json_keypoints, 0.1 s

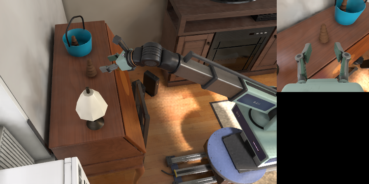R 868 -188 110, 69 -47 -55, -56 -83 0, 60. Base. Camera 897 501 789, -15 -60 -79, -98 20 3
{"arm": {"points": [785.3, -132.1, 175.6, 890.8, -155.4, 109.9, 845.8, -221.5, 109.8]}, "base": [0.0, 0.0, 0.000]}

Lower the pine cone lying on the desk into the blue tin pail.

{"arm": {"points": [828.2, -163.6, 156.9, 933.8, -187.0, 91.2, 888.7, -253.1, 91.1]}, "base": [0.1, 0.0, 0.000]}
